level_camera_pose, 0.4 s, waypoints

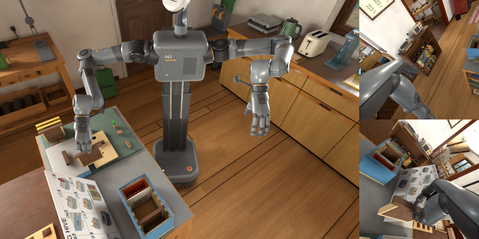R -403 831 579, -20 97 -17, 30 -10 -95, 3, tips 17 33 124, 25 59 125, 6 45 64, -13 42 57. L 320 644 599, 0 100 0, -9 0 100, 96, tips 17 13 122, 29 -106 123, 6 -107 125, -18 -107 121. Base. Camera 1088, 3 73 69, 100 -3 0
R399708395480597483530490405003t500500500i500500500m500500500r500500500 L580661400500600500491500600096t500500500i500500500m500500500r500500500 B500500500

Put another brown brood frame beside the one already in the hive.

R429705372481597482530489405000t502508498i499492497r500499501
